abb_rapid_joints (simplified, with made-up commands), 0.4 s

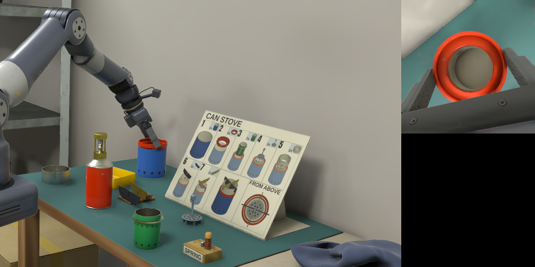R joints -7 65 50 150 -48 64, 753 1 114, 39 -33 -86, -63 -77 1, 95. Torso joints 540. Camera -856 -1119 558, 84 49 -21, 52 -85 6
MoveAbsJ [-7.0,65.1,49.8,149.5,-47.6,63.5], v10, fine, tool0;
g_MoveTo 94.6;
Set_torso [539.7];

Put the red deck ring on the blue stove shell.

MoveAbsJ [-7.0,65.7,49.8,149.2,-47.1,64.0], v20, fine, tool0;
g_MoveTo 85.0;
